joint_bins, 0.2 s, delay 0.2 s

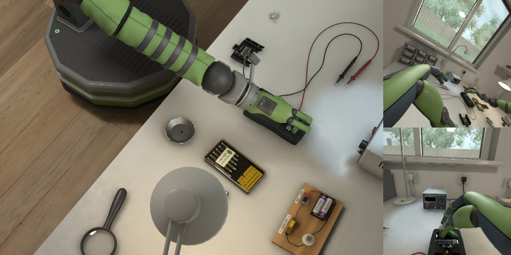R joints 35 81 38 57 -41 -8 6, 920 -296 53, 44 45 -78, 90 -26 35, 12, tips 15 27 146, 23 55 144, 6 54 144. L joints 20 34 -4 129 -68 -57 71, 575 177 255, 17 -90 -41, -98 -12 -14, 118, tips 15 27 141, 23 -110 144, 6 -110 144. Torso joints 512. Camera 1091 -957 1178, -30 38 -87, 82 57 -3

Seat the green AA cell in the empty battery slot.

128 128 128 128 128 128 128 41 128 127 128 128 129 128 128 129 128 128 128 128 128 128 128 128 255 128 128 128 128 128 128 128 128 128 128
